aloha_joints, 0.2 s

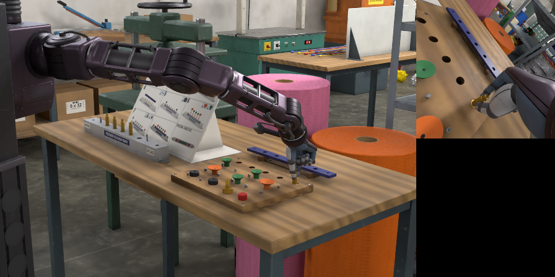R joints 101 87 -140 49 157 -40 -68, 353 -652 46, 0 0 -100, 100 -5 0, 2, tips 13 28 104, 13 48 106, 6 37 56, -8 34 50, -18 35 45. Torso joints 639. Base. Camera -1039 -1154 550, 85 46 -27, 48 -88 0
[1.761, 1.517, -2.438, 0.849, 2.743, -0.706, -1.186, 0.02, 0.013, 0.028, 0.104, 0.013, 0.048, 0.106, 0.006, 0.037, 0.056, -0.008, 0.034, 0.050, -0.018, 0.035, 0.045, 0.639, 0.000, 0.000, 0.000]

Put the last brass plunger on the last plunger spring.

[1.806, 1.537, -2.426, 0.869, 2.657, -0.716, -1.136, 0.00, 0.013, 0.034, 0.103, 0.014, 0.042, 0.104, 0.006, 0.037, 0.057, -0.008, 0.035, 0.050, -0.017, 0.034, 0.046, 0.639, 0.000, 0.000, 0.000]
